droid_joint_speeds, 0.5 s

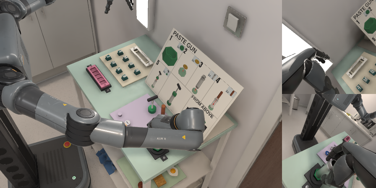R joints 73 70 -94 47 -42 101 45, 536 -400 94, -4 1 -100, -54 84 3, 40, tips 17 18 123, 26 75 125, 6 75 125, -13 40 65. L joints 46 62 -21 123 57 -97 51, 570 218 269, 0 0 -100, -100 0 0, 96, tips 17 13 122, 29 -106 123, 6 -107 125, -18 -107 121. Torso joints 609. Base. Camera 287 -934 1038, 21 61 -76, 95 -32 0

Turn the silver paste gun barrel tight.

[0.37, -0.24, -0.26, 0.18, -1.04, 0.32, -1.77, 0.58, 0.000, 0.000, 0.000, 0.000, 0.000, 0.000, 0.000, 0.000, 0.000, 0.000, 0.000, 0.002, 0.00, 0.00, 0.00, 0.00, 0.00, 0.00, 0.00, 0.00, 0.000, 0.000, 0.000, 0.000, 0.000, 0.000, 0.000, 0.000, 0.000, 0.000, 0.000, 0.000, 0.000, 0.000, 0.000, 0.000]
